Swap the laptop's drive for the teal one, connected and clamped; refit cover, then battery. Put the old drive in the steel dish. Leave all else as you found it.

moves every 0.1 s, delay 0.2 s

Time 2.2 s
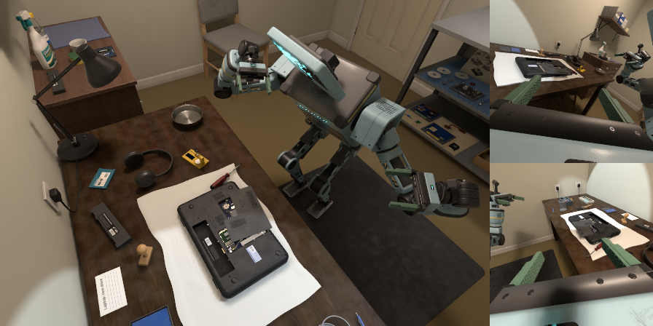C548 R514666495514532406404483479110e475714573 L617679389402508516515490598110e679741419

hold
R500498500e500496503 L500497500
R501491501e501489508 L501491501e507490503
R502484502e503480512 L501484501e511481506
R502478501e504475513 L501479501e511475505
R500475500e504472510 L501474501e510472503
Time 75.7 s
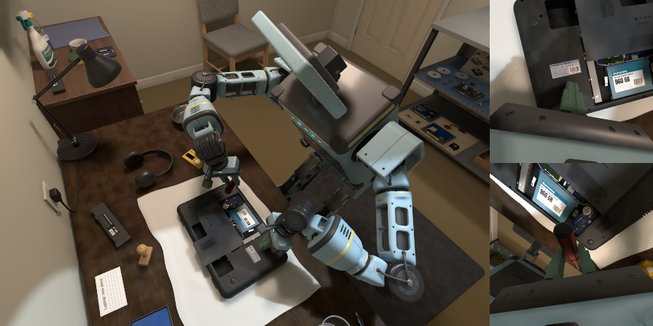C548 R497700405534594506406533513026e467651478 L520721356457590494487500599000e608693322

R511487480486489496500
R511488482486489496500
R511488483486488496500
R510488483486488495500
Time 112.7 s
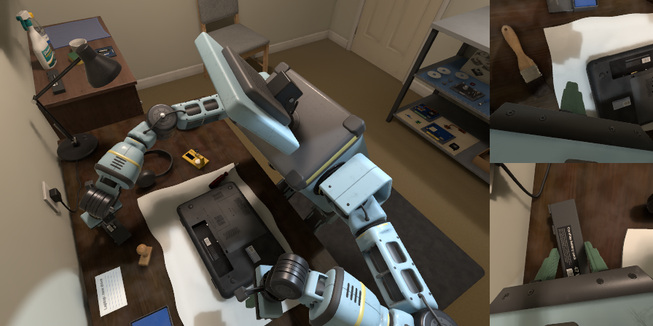C548 R385717380468591527564500577049e437652432 L510704308463593497492500600000e602668286

R515481495500481500500
R516489495500482500500
R519494494500482499500e499486513
R522497493500481499500
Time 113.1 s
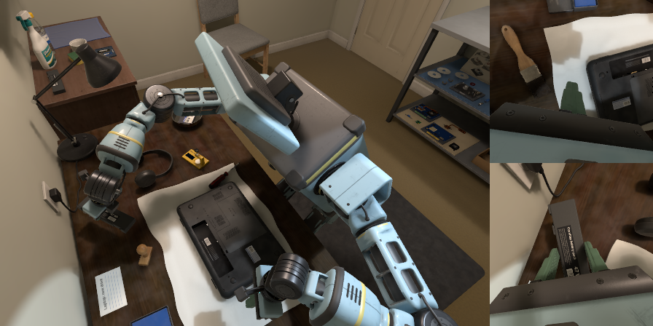C548 R389704378461590517540500592049e435641441 L510704308463593497492500600000e602668286

R523498494500481500500
R524499494500482500500
R525499493500482499500
R526499492500481499500
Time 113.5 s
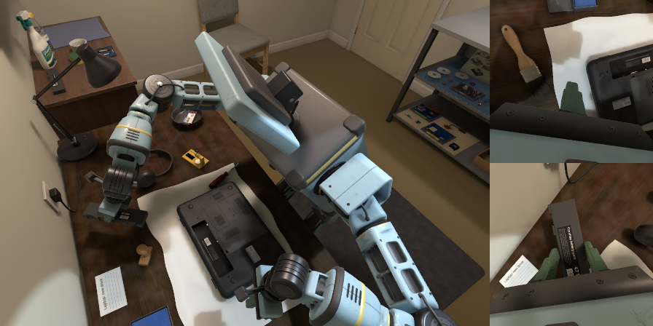C548 R398703376458590505512500599049e434636447 L510704308463593497492500600000e602668286

R526499493500482500500
R526499493499482500500
R526499493500481499500
R525499493500481499500
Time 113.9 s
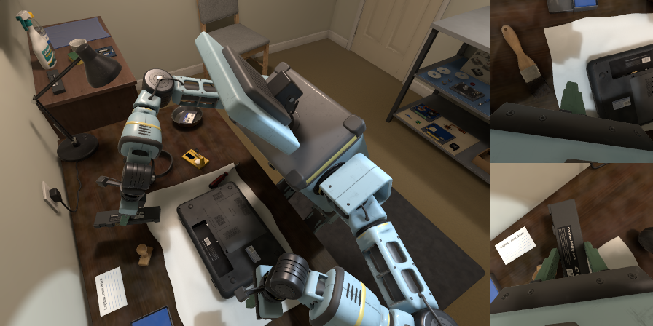C548 R410703373458590493484500599049e434634451 L510704308463593497492500600000e602668286

R526499493500482500500
R527499493500482500500e501495504
R526499494500482500500e501496503
R526499494500482499500e500499503
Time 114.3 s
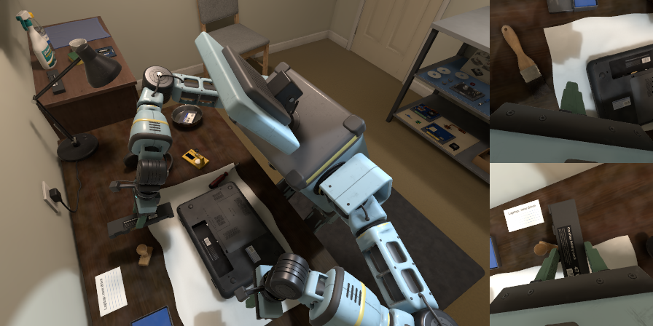C548 R421703370462591482456500590049e433634454 L510704308463593497492500600000e602668286

R526499494500481499500e500499502
R526499494500481500500
R527499494500482500500
R527500493500482499500
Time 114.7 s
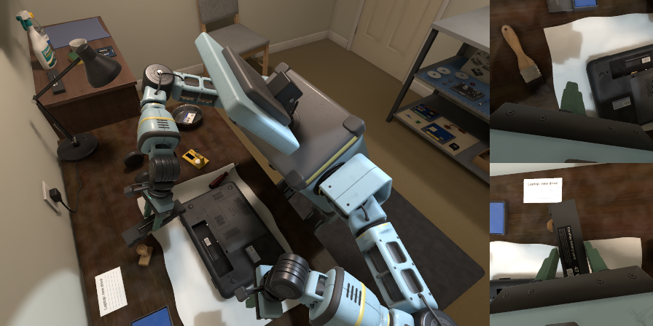C548 R433703367469591472433500574049e434633455 L510704308463593497492500600000e602668286

R527499494500481500500
R527499494499481500500
R527499494499482499500
R527500495500482499500e501500496
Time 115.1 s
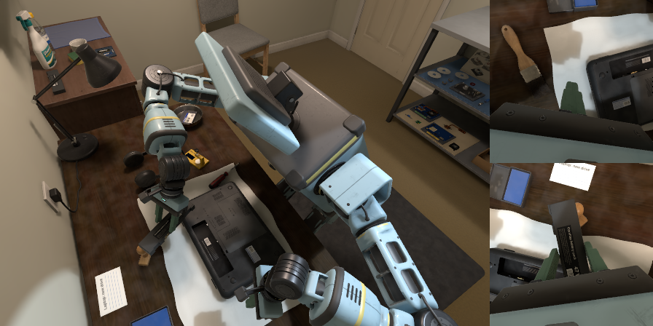C548 R444703364478591464414500552049e433633455 L510704308463593497492500600000e602668286

R527499495500481500500e502499494
R527498494500481500500e501501494
R527499495500482500500e501502493
R527500495500482500500e501503492
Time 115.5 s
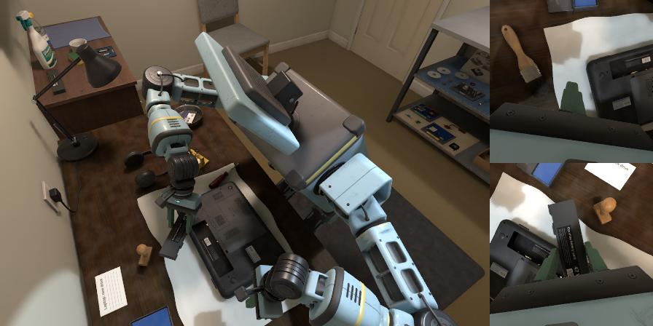C548 R456703362489591459403500525049e434634454 L510704308463593497492500600000e602668286

R527499495500481500500e501504491
R527499495500481499500e501504491
R526500496500482499500
R524500496500482500500
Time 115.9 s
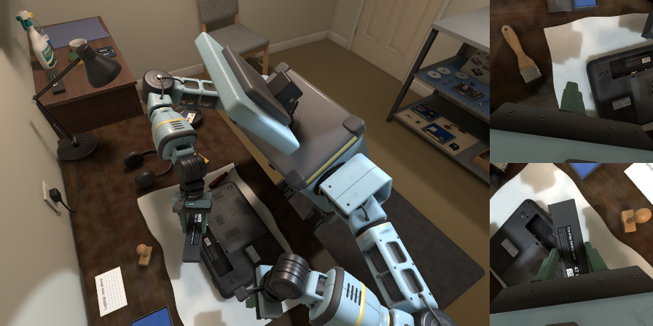C548 R468703360501591458400499497049e434635450 L510704308463593497492500600000e602668286

R521501497500481500500
R518505498500481500500
R516518498499483500500
R514529498499484499500
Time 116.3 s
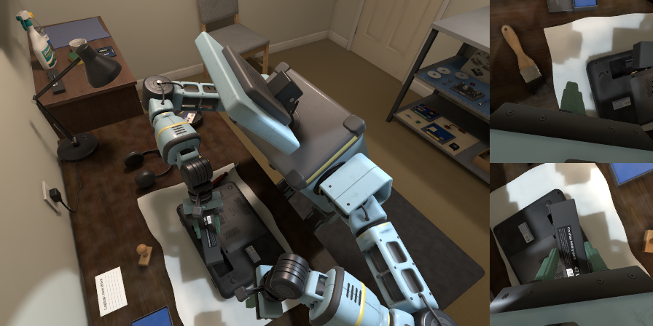C548 R479703358513591460405500469049e434638446 L510704308463593497492500600000e602668286

R509523499500490499500
R504509500500496500500
R501501500
hold
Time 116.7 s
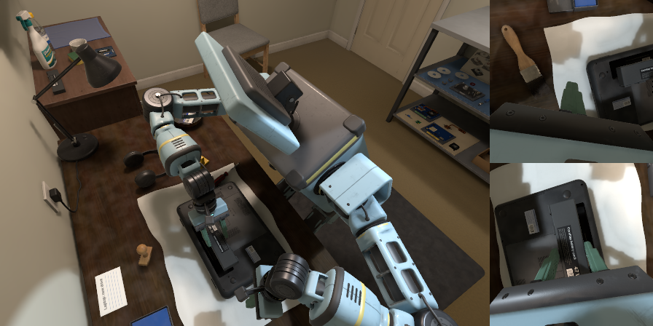C548 R485713357522591464414500448049e434646442 L510704308463593497492500600000e602668286

hold
hold
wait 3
R496499497501499496500
R491499493502499492500
